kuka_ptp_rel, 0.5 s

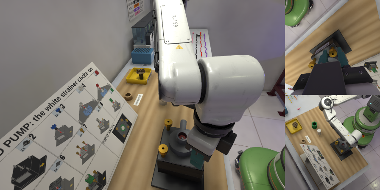R joints 13 96 -112 113 -94 68 129, 621 247 139, 0 0 -100, 49 87 0, 33. Torso joints 446. Base. Camera 691 446 494, 23 -74 -63, -97 -21 -10

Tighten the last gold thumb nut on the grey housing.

PTP_REL {A1 -0.40, A2 1.06, A3 -0.95, A4 -0.16, A5 0.95, A6 -1.32, A7 -59.08}
